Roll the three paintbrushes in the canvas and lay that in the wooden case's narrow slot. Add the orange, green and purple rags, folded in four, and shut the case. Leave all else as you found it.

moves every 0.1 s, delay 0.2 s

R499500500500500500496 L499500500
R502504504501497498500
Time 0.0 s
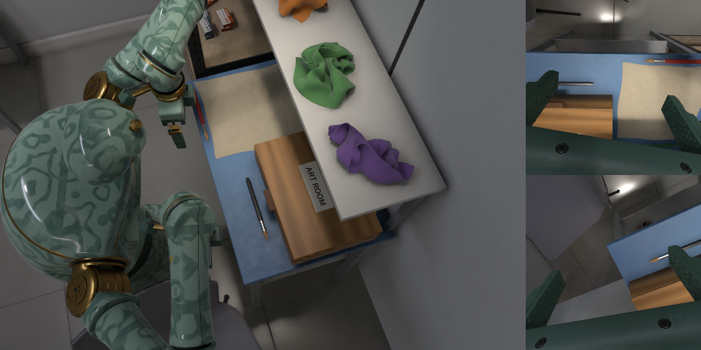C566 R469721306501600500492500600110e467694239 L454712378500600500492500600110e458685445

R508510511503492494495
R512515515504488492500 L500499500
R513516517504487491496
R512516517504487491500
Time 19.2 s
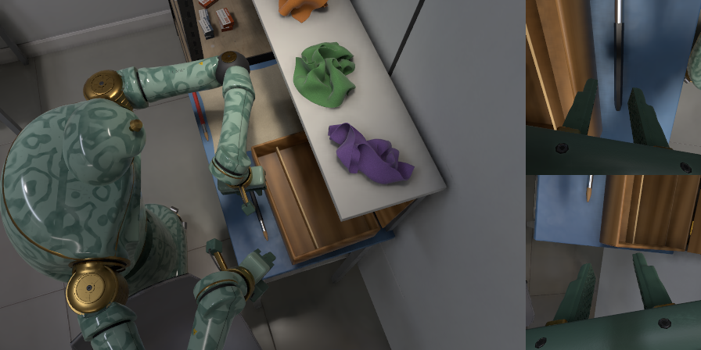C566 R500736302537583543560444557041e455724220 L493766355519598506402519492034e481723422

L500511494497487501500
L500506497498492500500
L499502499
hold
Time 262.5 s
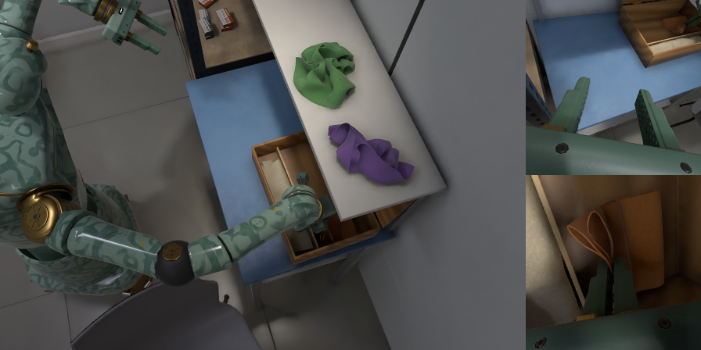C566 R540774339536592514586461533004e456716299 L438714438580557482478500403049e355703504

R501506500
hold
hold
hold
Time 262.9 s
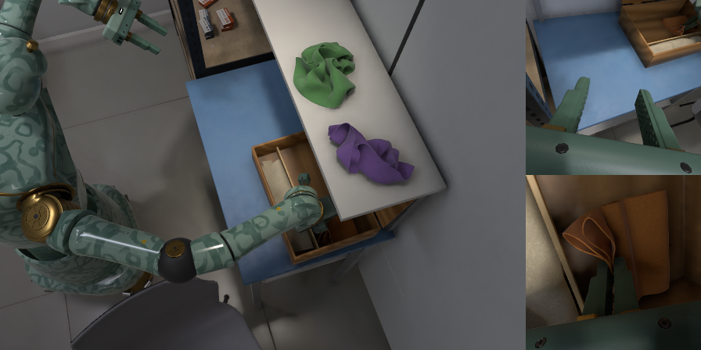C566 R541776339535593513587462533004e457717300 L438714438580557482478500403049e355703504

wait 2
R501500500
R503501501500500500510
R502501501500500500507
R499500500500500500509
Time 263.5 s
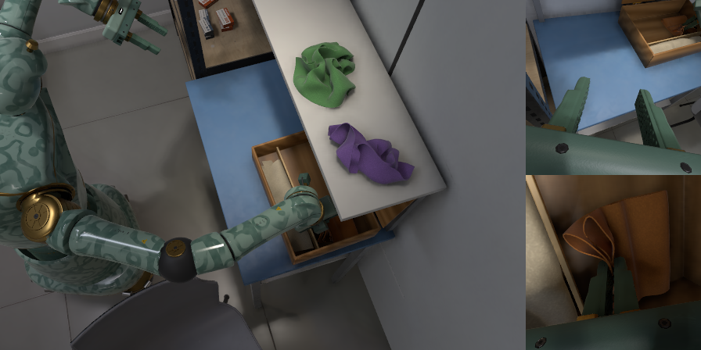C566 R541776339535593514587462533004e457717301 L438714438580557482478500403049e355703504

R498498499
R498497498500500500510
R498498499
R498498499
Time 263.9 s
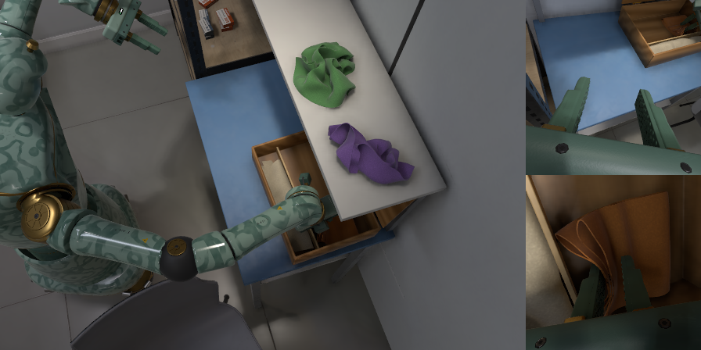C566 R542777339535593514587462533019e458718301 L438714438580557482478500403049e355703504

R497494499
R495490499500500500505
R494488498
R495488498
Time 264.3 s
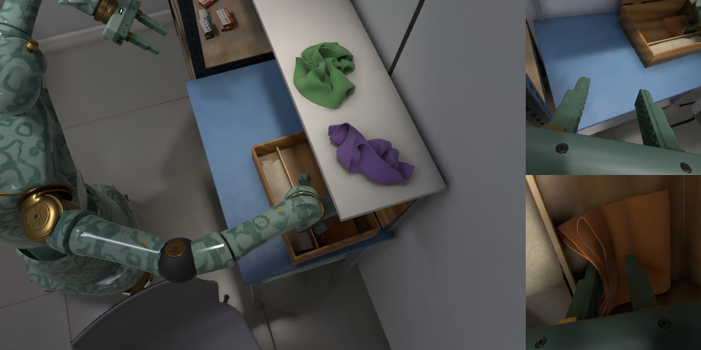C566 R541776339535593514587462533026e457717300 L438714438580557482478500403049e355703504

R495487498
R495487499500500500504
R494488498e497490496
R494488498
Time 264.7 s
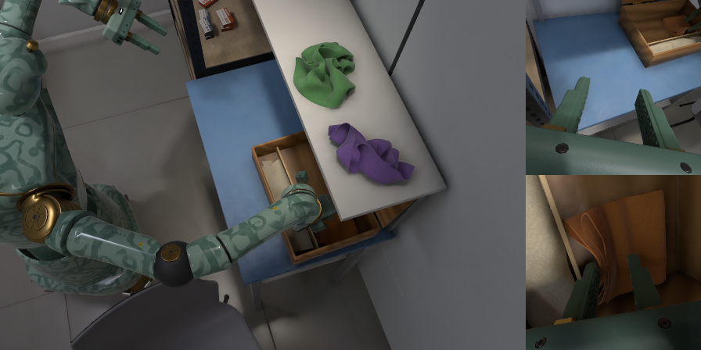C566 R539771338535593513587462533031e456714298 L438714438580557482478500403049e355703504

R489486499501500498500
R484484499502500496503
R480484499502500494500
R480485500502500494500
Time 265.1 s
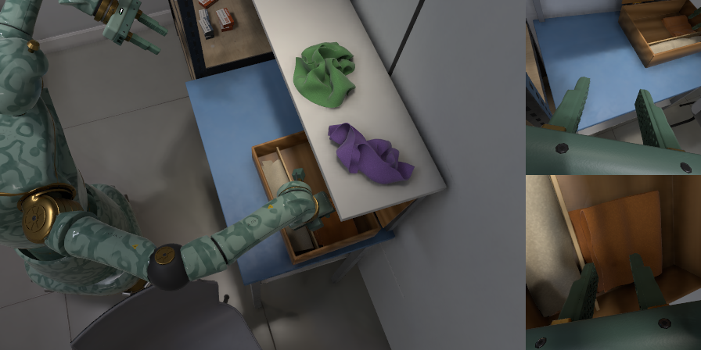C566 R536766338536592514586461533035e454711294 L438715438580557482478500403049e355704504

R480485501502500495500
R481484500502500495500
R480484500502500495500
R481485499502500495503e488508480
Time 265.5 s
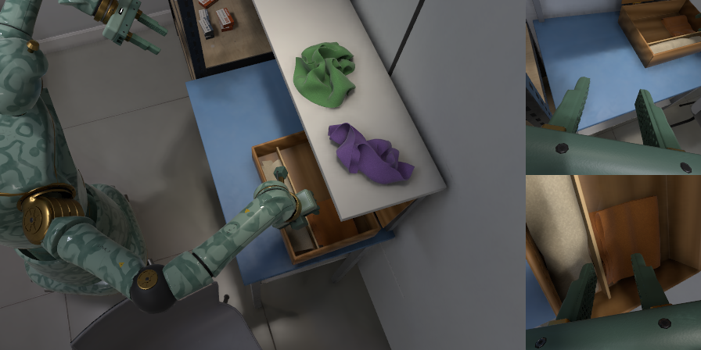C566 R528760338544588516583453531038e448709284 L438714438580557482478500403049e355704504

R488490499502500497500
R496497499501500499500
hold
hold
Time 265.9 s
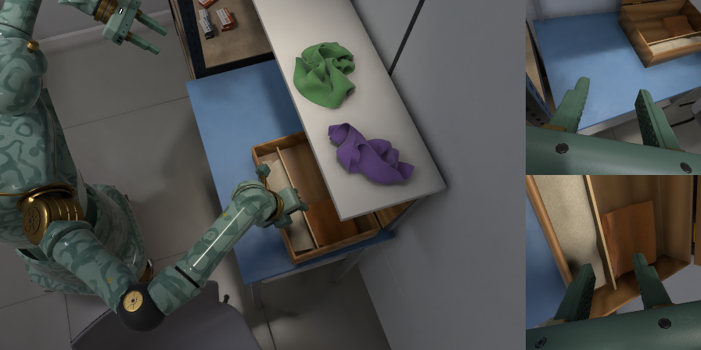C566 R521754338550585519579447530041e443711277 L438714438580557482478500403049e355704504

hold
R499499500
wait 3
R490490507504503499500
R480480514507506498500
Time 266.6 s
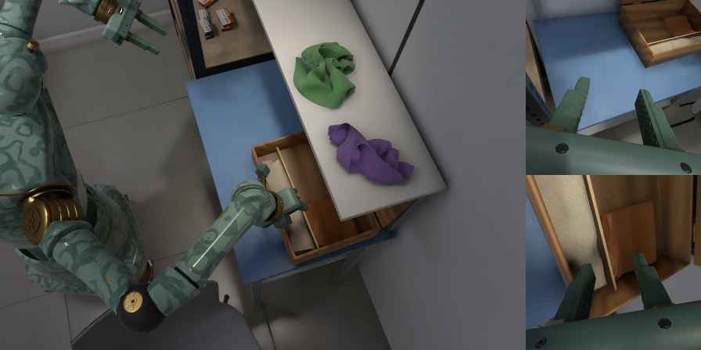C566 R521754338550585519579447530041e443711277 L438714438580557482478500403049e355704504

R475474517509507497500
R475475517509507497500
R475476517509507498500
R475476517509507498500
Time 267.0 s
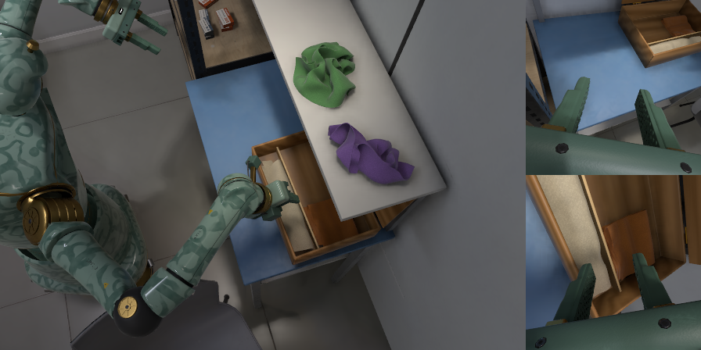C566 R514748343553582522579443520041e441711274 L438714438580557482478500403049e355704504

R475475518509507498500
R477475518509507498500
R483472517511507499500
R490469516513507500500
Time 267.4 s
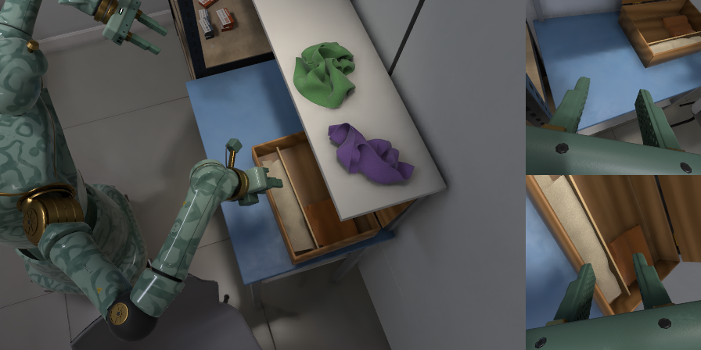C566 R504738350559576527578438504041e439710273 L438714438580557482478500403049e355704504

R495468515513507501500
R496468514513507501500
R495467515513507501500
R494467515513507501500e505495508
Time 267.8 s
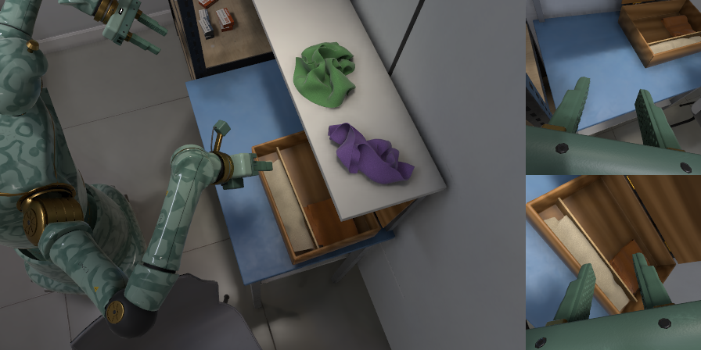C566 R499726357562571533578439485041e439706274 L438714438580557482478500403049e355704504

R495467515514508500500e507496511
R495468514514508500500
R495467514513507500500
R495466515513507501500
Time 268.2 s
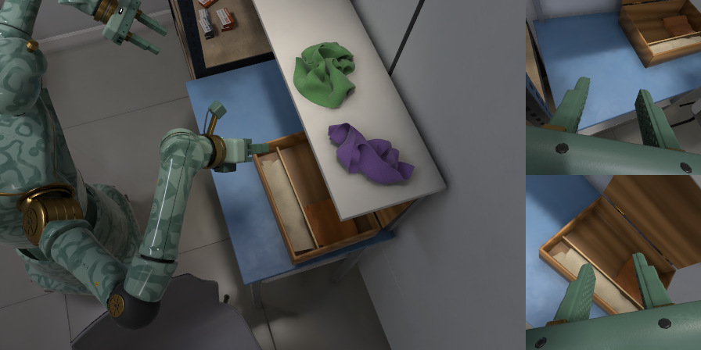C566 R497712363566565539575444466041e441704278 L438714438580557482478500403049e355703504

R495466515513507501500
R495467514514508500500
R495467513514508500500
R496467514513507501500
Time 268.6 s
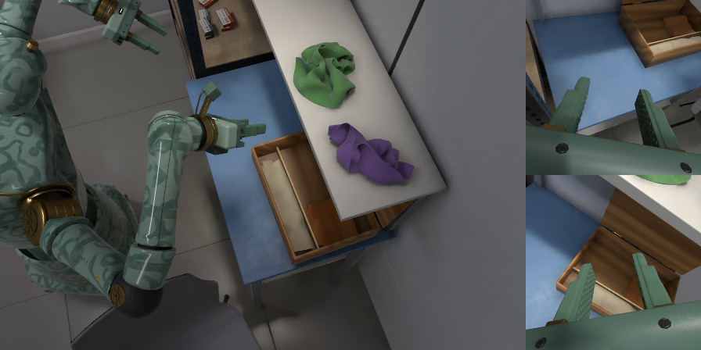C566 R496699369569557543571453448041e443699283 L438714438580557482478500403049e355704504

R502472516513506502500
R509475518513506503500
R514478518513505505500
R514477519513505505500
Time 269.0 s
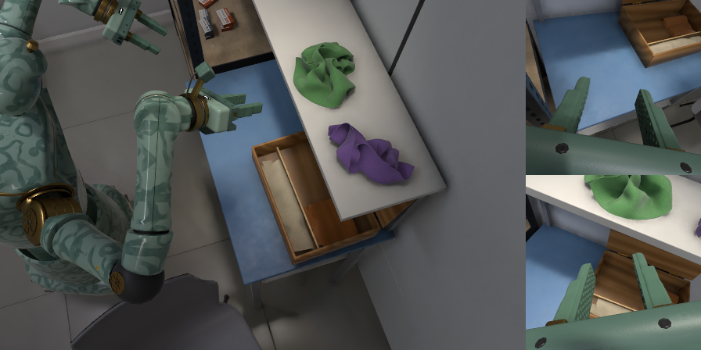C566 R495686376573550546566466433041e444694288 L438714438580557482478500403049e355703504

R514477518512505504500
R513477519512505504500
R514477519513505505500
R513479517512505504500
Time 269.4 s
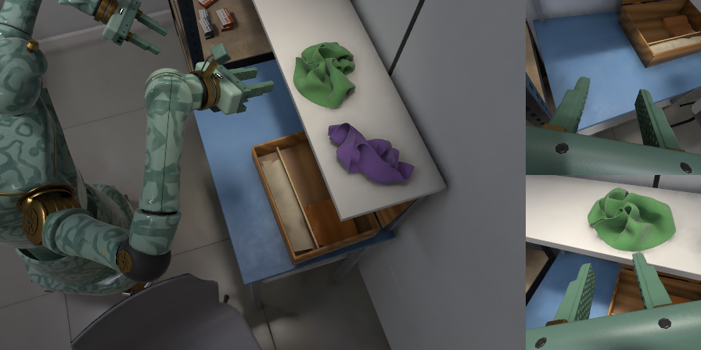C566 R501676383574546550562484423041e447691298 L438714438580557482478500403049e355704504

R508486510508504502500
hold
hold
hold
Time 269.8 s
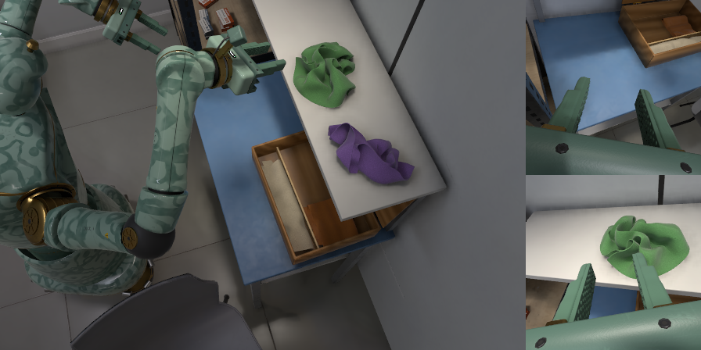C566 R506668390574543552557500418041e448688306 L438714438580557482478500403049e355703504

hold
B502498494
B506493485
B511488474
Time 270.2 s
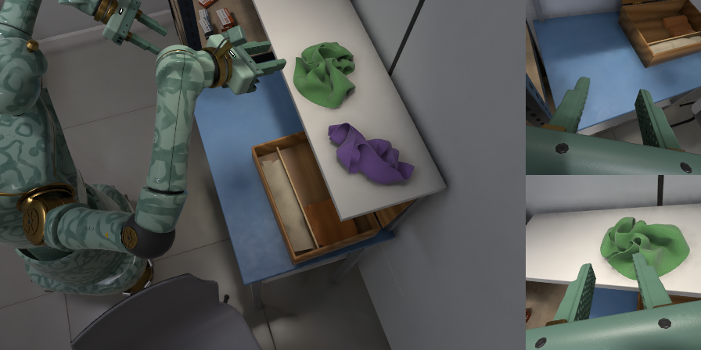C566 R506668390575542552557500418041e448688306 L438714438580557482478500403049e355704504

B514484465
B516482460
B517482459
B516482460
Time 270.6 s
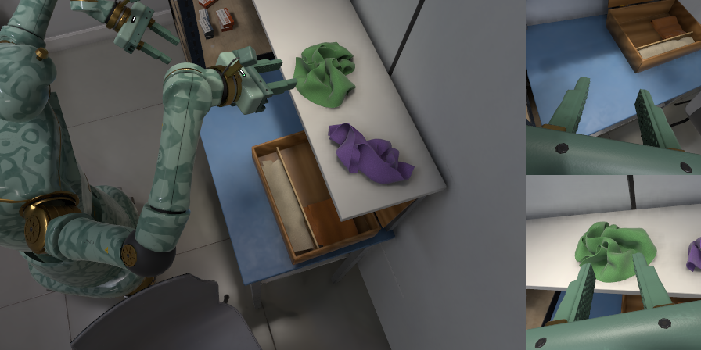C566 R513668375578542546551500414041e449688296 L448715428578557476471500404049e370704500

B514484465
B511488473
B507493484
hold
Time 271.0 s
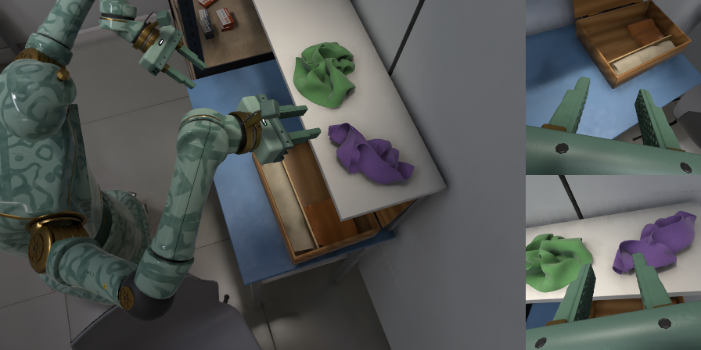C566 R522669350583542537541500409041e450688278 L464715409575558468460500408049e394704490

hold
hold
hold
hold
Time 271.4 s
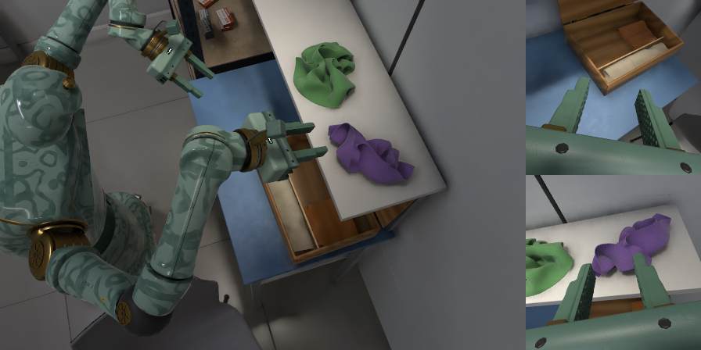C566 R524668344584542535539500408041e450688274 L467714405574557466458500409049e400703487

hold
hold
R491502500500499500500 L506485499499502499497
R482506499500497499500 L513470497499504498494
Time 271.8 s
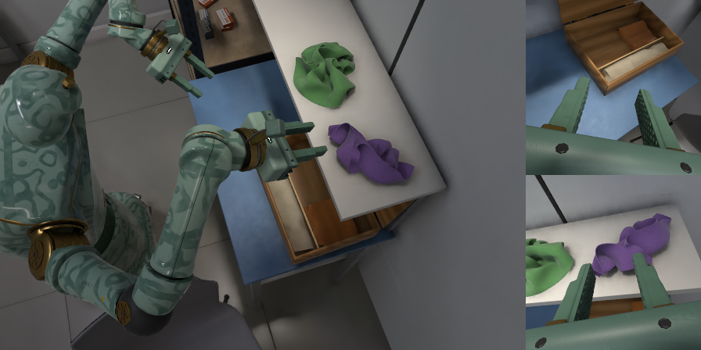C566 R524668344584542535539500408041e450688274 L467714405574557466458500409049e400704487

R478507499501496499500 L516462497499505497500
R479507499501497499500 L515462496499506497500
R479507500500497499500 L515462497498506498500
R478507500500497499500 L515462498498505498495
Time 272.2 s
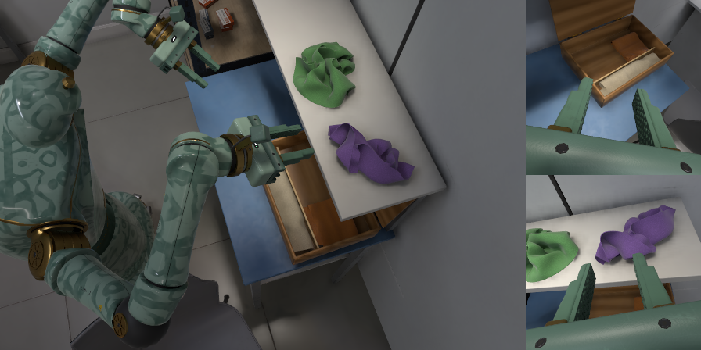C566 R517671344583541538542500409041e449690270 L472703404574555461453500412043e401701485

R478506499501496500500 L515462497498505497500
R478506499501496500500 L515463497498505497497
R479507500500496499500 L516463497498505497500
R479507500500497499500 L516463497499505497497
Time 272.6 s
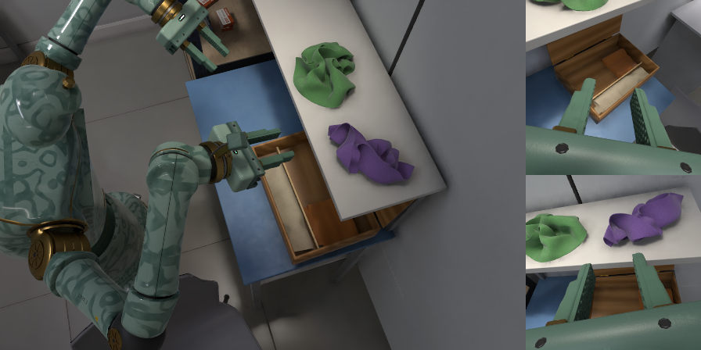C566 R508674344581540543546500411041e447693264 L479687402571552453445499416035e405697480

R479507499501497499500 L515462497499505497500
R478507499501497500500 L515463497498505497500
R478507500500496500500 L515463497498505497500
R480506500500496499500 L514466498499505497500
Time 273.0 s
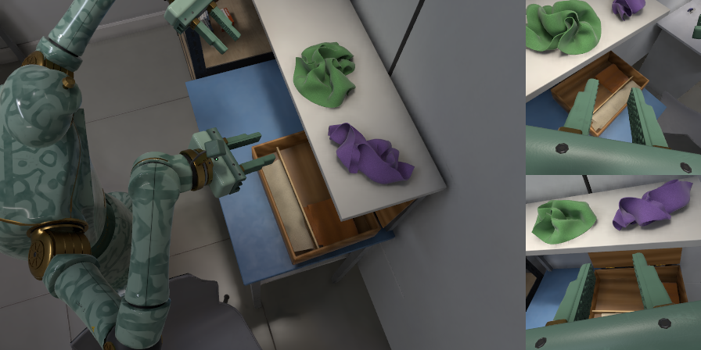C566 R500677344580538546550500413041e444695259 L485672401569549446439499421032e410692473

R487504499 L508477499
L503491499499500498497
R499499501
hold
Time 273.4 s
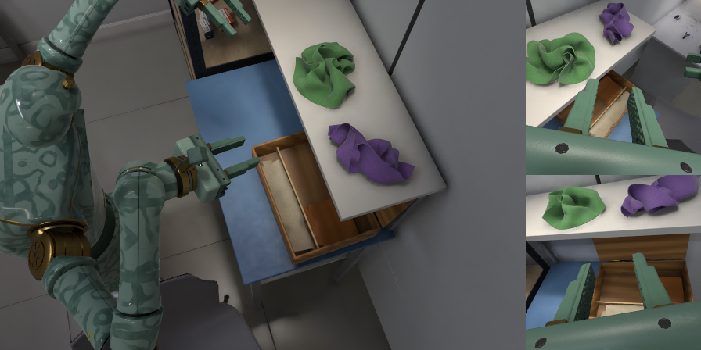C566 R493680343579537549553500415041e442698256 L490661400567546442434500425032e413686465

L499499500500500500500
hold
hold
hold
